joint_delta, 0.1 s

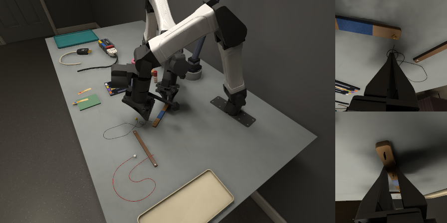R joints 67 27 96 36 107 38, 249 90 864, 40 20 -90, -45 89 0, 17. L joints 29 22 97 49 84 -35, 389 123 881, 11 -19 -98, 90 43 2, 1. Camera 624 507 1381, -46 -52 -72, -76 65 2

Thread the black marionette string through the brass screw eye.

R500500500500500500496 L500500514494501500499
